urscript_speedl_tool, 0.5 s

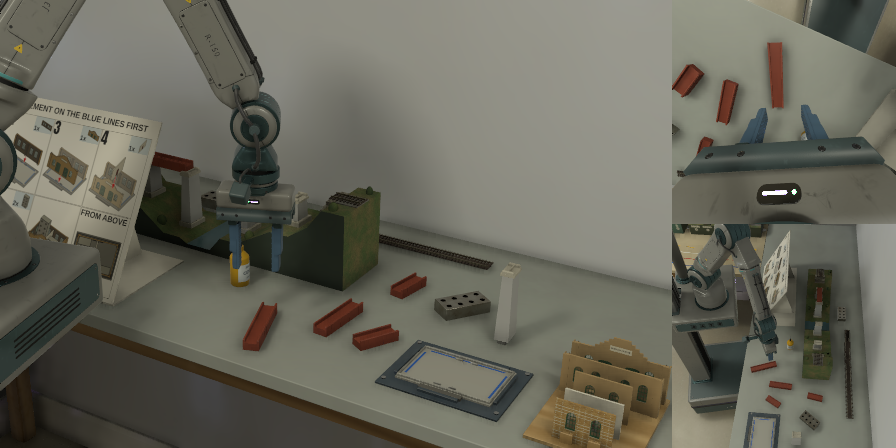R -108 685 1436, -1 100 0, -99 -1 10, 49. Camera 788, 1 40 92, 100 -2 0

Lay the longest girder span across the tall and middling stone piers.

speedl(in_tool([0.053, -0.019, 0.087, 0.00, 0.01, 0.11]), a=5)
rq_move(142)
